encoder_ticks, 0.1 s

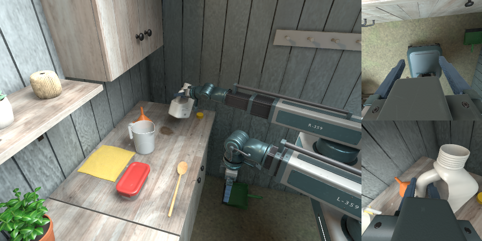R joints 18 72 88 -27 -29 58, 768 -453 1084, 76 -47 -44, -64 -64 -42, 25. L joints -22 2 3 0 -90 23, 428 14 950, 1 0 -100, 0 -100 0, 80. Torso joints 700. Camera 458 583 1632, 23 -80 -55, -96 -27 0
2248,72,88,1740,1716,2713,25,1792,2,3,2046,1029,2304,80,700

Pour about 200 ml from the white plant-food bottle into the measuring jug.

2271,53,69,1984,1752,2515,0,1792,2,3,2046,1029,2304,80,700
